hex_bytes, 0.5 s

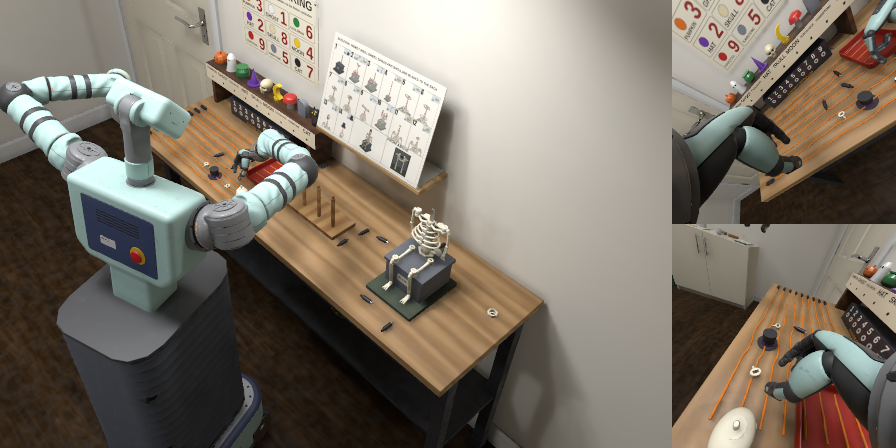R -309 1353 1691, -39 89 -22, -47 1 88, 16, tips 13 19 104, 13 60 105, 6 36 63. L -574 1219 1792, 1 100 0, -64 0 -77, 12, tips 12 -22 105, 13 -57 105, 6 -36 63. Base. Camera 1409, 1 68 73, 100 -1 0

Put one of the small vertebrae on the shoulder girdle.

82E89A84D7F27FA7F4CB48008008008008008008008008008008017FF800800800DBE800800800800800800800800800800800800
